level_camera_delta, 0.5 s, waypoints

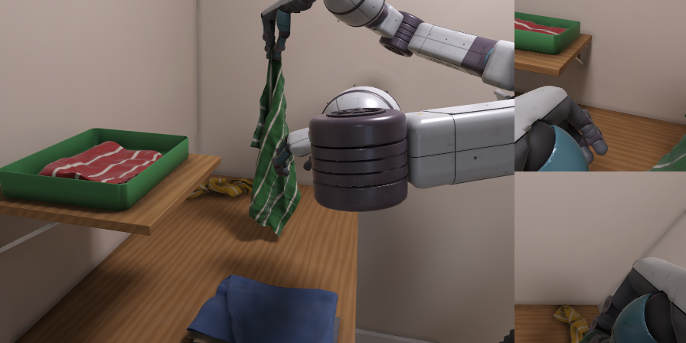R 50 100 1279, -6 100 6, -66 -9 75, 0, tips 21 47 154, 31 63 155, 6 60 154. L 114 359 1074, -12 79 60, 98 0 20, 40, tips 21 -28 153, 30 -88 154, 6 -88 155. Base. Camera 669, 1 33 94, 100 -4 0

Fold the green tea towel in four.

R499499499500501500500t502516494i498487495m500496498 L500500500500500500499t500500500i500501500m500500500 B500500500
